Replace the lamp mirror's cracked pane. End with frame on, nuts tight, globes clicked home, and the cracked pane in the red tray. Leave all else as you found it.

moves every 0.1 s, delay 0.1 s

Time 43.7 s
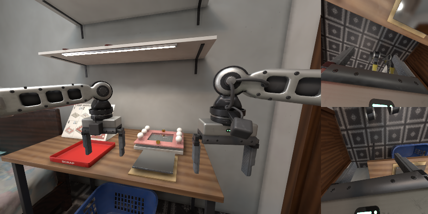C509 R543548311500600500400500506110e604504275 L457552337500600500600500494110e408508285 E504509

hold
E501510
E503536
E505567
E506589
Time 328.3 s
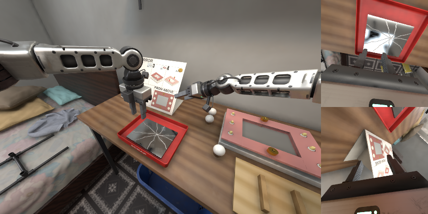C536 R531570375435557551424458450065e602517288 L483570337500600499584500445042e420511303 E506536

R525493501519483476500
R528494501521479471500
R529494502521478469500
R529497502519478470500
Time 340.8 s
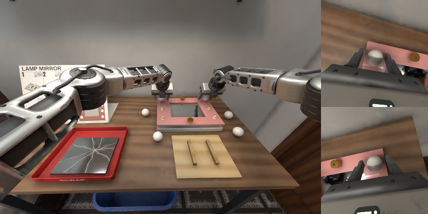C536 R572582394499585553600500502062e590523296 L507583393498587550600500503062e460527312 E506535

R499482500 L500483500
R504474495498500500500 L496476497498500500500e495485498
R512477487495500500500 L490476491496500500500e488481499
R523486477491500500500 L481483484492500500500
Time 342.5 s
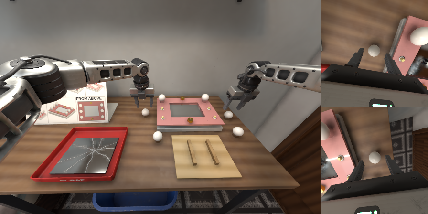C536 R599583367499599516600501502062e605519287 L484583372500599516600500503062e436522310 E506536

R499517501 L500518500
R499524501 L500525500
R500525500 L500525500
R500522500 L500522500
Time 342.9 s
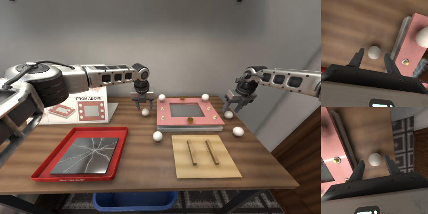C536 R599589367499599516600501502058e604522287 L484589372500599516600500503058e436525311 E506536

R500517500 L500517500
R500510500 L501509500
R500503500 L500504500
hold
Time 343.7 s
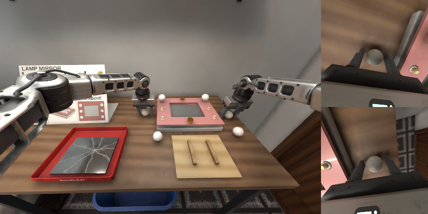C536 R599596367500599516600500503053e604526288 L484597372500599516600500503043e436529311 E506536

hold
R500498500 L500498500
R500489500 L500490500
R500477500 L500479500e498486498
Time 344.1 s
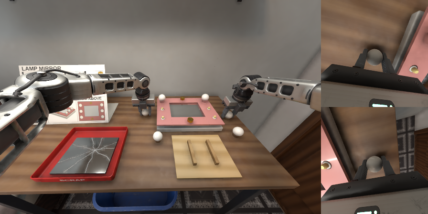C536 R599596367500599516600500503039e604526288 L484596372500599516600500503039e436529311 E506536

R500465500 L500467500
R497459501 L502461500
R486464504 L512465499
R474475507 L523473499
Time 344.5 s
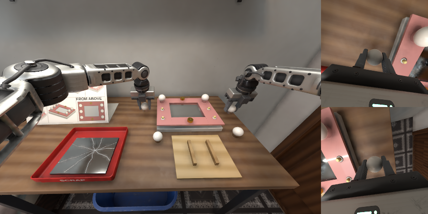C536 R598583367499599516600500503039e604520287 L484584372500599516600500503039e436523310 E506535

R464488509 L534485500
R458496511 L540494501
R458500511 L540500500e538500501
R463501509 L534502500
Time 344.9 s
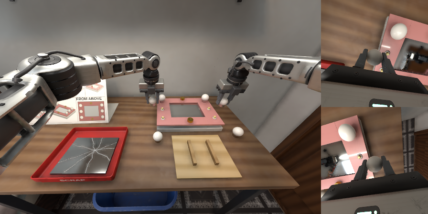C536 R584576371500599516600500503039e597517291 L497576372499599515600500503039e447520311 E506536

R475505505 L522505500
R488509503 L511508500
R496507502 L504507500
hold
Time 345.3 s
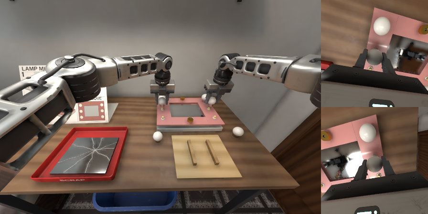C536 R573578374500599516600500502039e590518295 L507578372499599516600500503039e458521311 E506536

R500500500
hold
hold
hold
R501505499 L499504500
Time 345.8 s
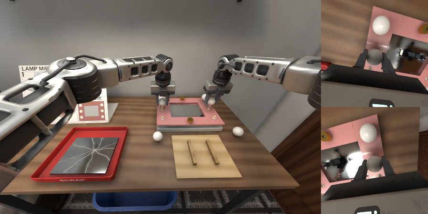C536 R572579374500599516600500503039e590518295 L508579372500599516600500503039e458522311 E506536

R501510499 L499509501
R501513500 L500513501
R501513500e499502501 L500513500
R500513500 L500514499
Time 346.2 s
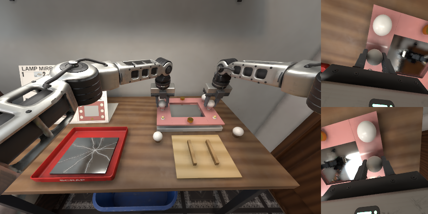C536 R573583374500599516600500503039e590520295 L508583372500599516600500503039e458524312 E506536

R500514500 L500513500
R500515500 L500514500
hold
hold
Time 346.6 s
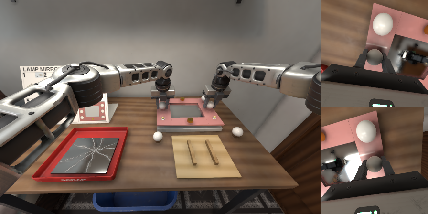C535 R573584375500598518600500502039e590520296 L508584373500599517600500503039e458525313 E506536

R500508499 L500507500
R500502499 L500502500
R500500499 L500499500
R500498499 L500498500
hold
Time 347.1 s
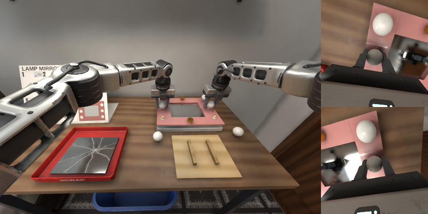C536 R573584374500599517600500502039e590519295 L508584372500599516600500503039e458525312 E506536

hold
R500498499499500500523 L499497500500501500523
hold
L500499499
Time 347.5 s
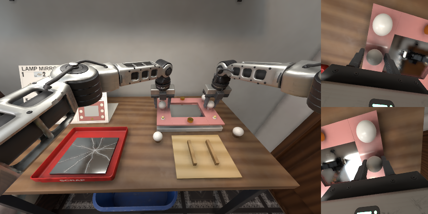C536 R573584374500599516600500502039e590519295 L507583372500599516600500502062e457524312 E506536

hold
hold
hold
R500494500 L500495500
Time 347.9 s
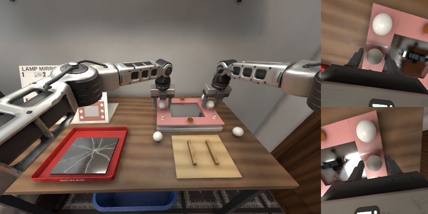C536 R573583374500599516600500502062e590519295 L508583372500599516600500502062e457524312 E506535

R500483500 L500483500
R502476496 L499475495
R507478488498500500500 L498476486498500500500
R514485477497500500500 L496484474497500500500e480483498
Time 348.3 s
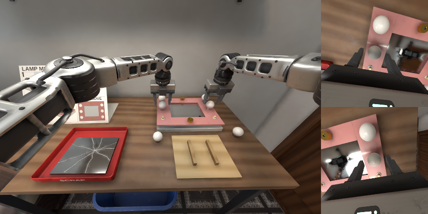C536 R573576372500599516600500502062e590516294 L507576370500599516600500502062e457521311 E506536

R520493466496500500500 L495493462496500500500e471485497
R524498459495500500500 L493499453495499500500e469489497
R525500456494500500500 L493500450494500500500e470492496
R526501455494500500500 L493501449493500500500e474494496
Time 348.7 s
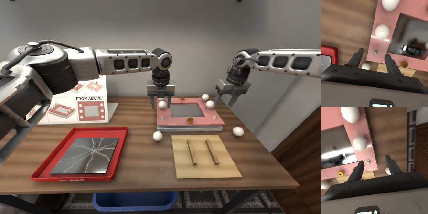C536 R582573358500600510600500503062e603511286 L505573354500599510600500502062e446515310 E506536

R526501455494500500500 L494500449493500500500e477495495
R523505460494500500500 L494505454494500500500e481498496
R518514468495500500500 L495514463496500500500
R512520480497500500500 L497521476497500500500
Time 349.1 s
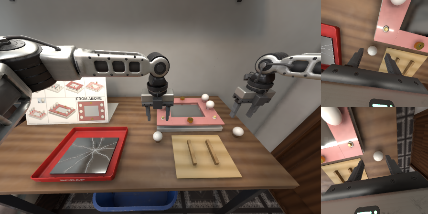C536 R592574340500600502600500503062e616510273 L503574334500600502600500502062e436513308 E506536

R506524491498500500500 L499524489
R501519498 L500519497
L500510500
R500502500 L500502500
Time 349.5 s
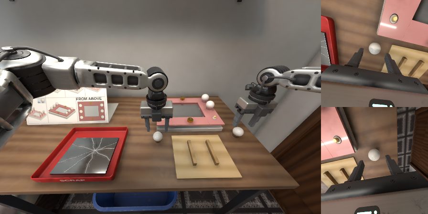C536 R595583336500600500600500503062e620513270 L502583329500600500600500502062e434517309 E506536

hold
hold
R500508501500500500496 L500508500499500500496
R499517501 L501517499
R499525501 L501525500500499500500
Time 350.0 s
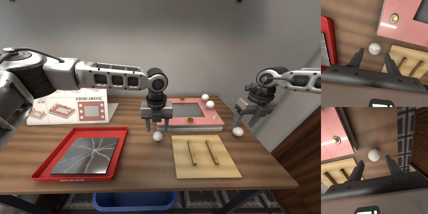C536 R595584336500600500600500503058e619514271 L502584329500600500600500502058e434518309 E506536

R500526500e501515504 L501526500
R500523500e502515502 L500523500
R500517500 L500517500
R500509500 L500509500
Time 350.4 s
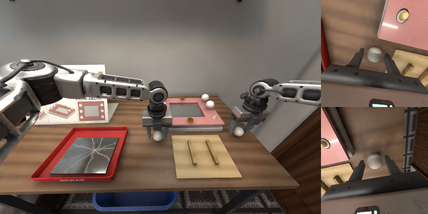C536 R594594336500600500600500503058e620519272 L502594329500600500600500503058e435523310 E506536

R500503500
hold
hold
R500500500500500500471 L500500500500500500471
hold
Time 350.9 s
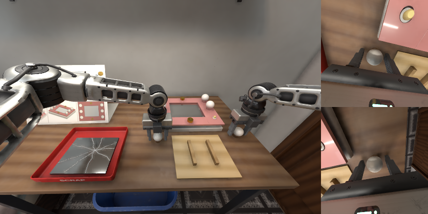C536 R594597337500600500600500503058e620520273 L502597329500600500600500503058e435525310 E506536

hold
hold
R500494500 L500494500
R500483500 L500484500e498488498
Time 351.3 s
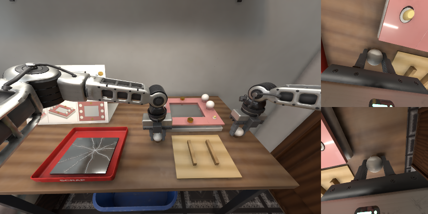C536 R595597337500600500600500503040e620520273 L502597329500600500600500503039e435525310 E506536

R500470500 L500472500
R499460501 L500463500
R493460506 L502462507
R483470514 L504468517
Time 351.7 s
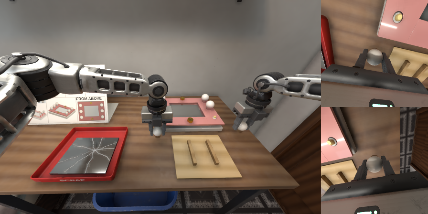C536 R594585337500600500600500503039e620516271 L502586329500600500600500503039e434519309 E506536

R474483522 L507479528
R467493528 L509491537
R465498529e468497529 L510499540e526504505
R467501527 L509501537e527504504
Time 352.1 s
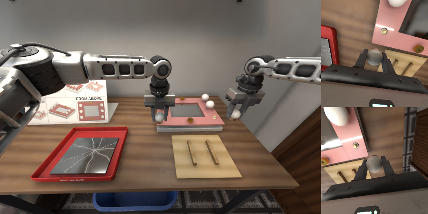C536 R584576345500600500600500503039e612513279 L505576340500600499600500503039e440516310 E506536

R475503521 L507503528
R486508512 L504508516
R494507505 L502509507
R498504501
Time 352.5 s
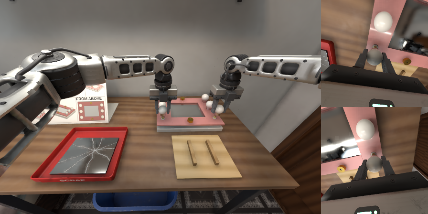C536 R574578354500600500600500503039e601513288 L508578352500600499600500503039e449519311 E506536

hold
hold
hold
R501504501 L500504500
R501509501 L500509500
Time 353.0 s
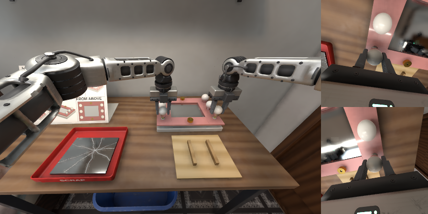C536 R573579354500600500600500503039e601514288 L508579352500600500600500503039e449520311 E506536

R501513501 L500513500
R500514500 L500514500
R500514500 L500514500
R501514500 L500513500
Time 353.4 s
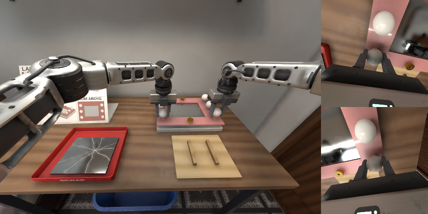C536 R573584354500600500600500503039e601516289 L508584353500600500600500503039e449522312 E506536

R501514500 L500514500
hold
hold
R501507501 L500507500
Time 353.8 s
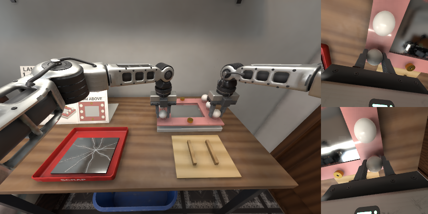C535 R573584355500600501600500503039e601517290 L508584353500600501600500503039e449523313 E506536

R501502501 L500502500
R501499501 L500499500
R501498501 L500498500
hold
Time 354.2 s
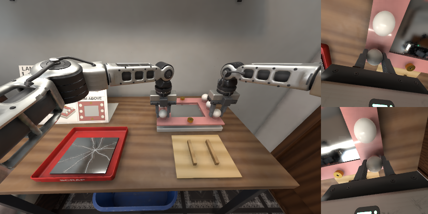C536 R573584354500600500600500503039e601516289 L508584353500600500600500503039e449522312 E506536

hold
R501498501500500500523 L500498500499500500523
hold
hold
hold
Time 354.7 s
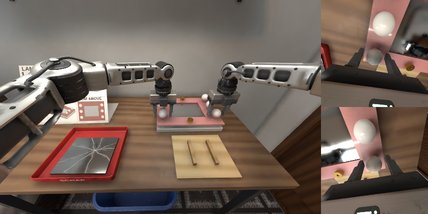C536 R574584355500600500600500502062e601516289 L508584353500600500600500503062e449522312 E506536

R500493500 L500493500
R500481500 L500479500e499487497
R499468497 L497467497e496480496
R498462492 L492461491e490478495
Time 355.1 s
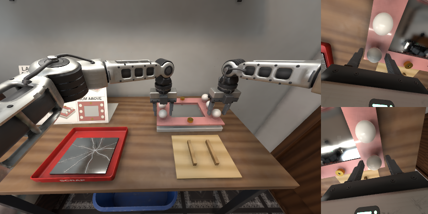C536 R573580355500600500600500503062e601515288 L508579353500600500600500503062e449520311 E506536

R497466481 L484466482
R494477467 L474479472
R492487456e524484473 L467490464
R491492451 L464493461
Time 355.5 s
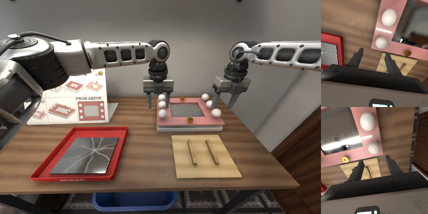C536 R572566346500600500600500503062e605507282 L501566345500600500600500503062e439512309 E506536

R490494449 L463494460
R490495449 L462495459
R490495449 L462495459e458496477
R490495449 L463494459e459497474
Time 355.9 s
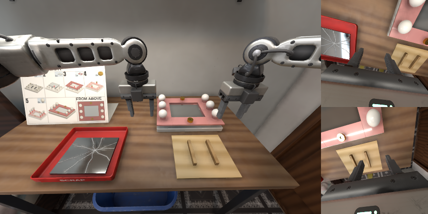C536 R568563325500600501600500503062e615503270 L486563328500600500600500503062e419510301 E506536

R491494449 L463494459e460500471
R490494449 L463495460
R491495454 L466495464
R493496464e507498485 L473496471
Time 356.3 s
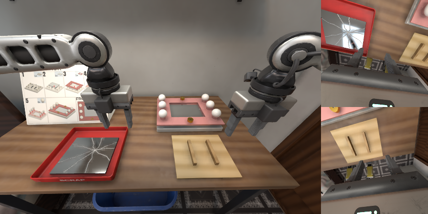C536 R564560303500600501600500503062e622503260 L470560311500600500600500503062e401510289 E506536

R496498477e504496489 L483498481
Re502499496 L493499492
L498500499500501501500
hold
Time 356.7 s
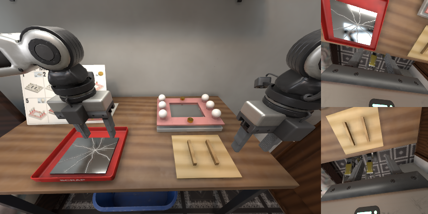C536 R562559293500600501600500503062e624502255 L462559302500600500600500503062e394512281 E506535

L500501500500500500500
hold
L500500500
hold
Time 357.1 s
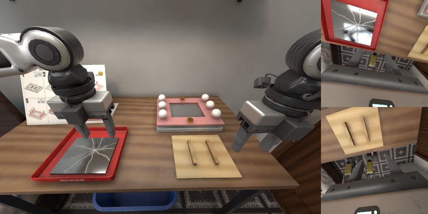C536 R562559293500600500600500503062e624502256 L462559302500600500600500502062e394512281 E506536

hold
hold
hold
hold
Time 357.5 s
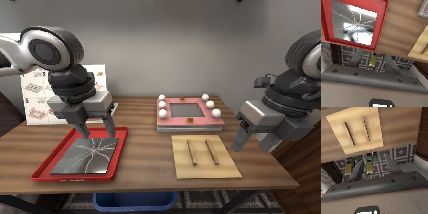C536 R562559293500600500600500503062e624502256 L462559302500600500600500502062e394512281 E506536

done
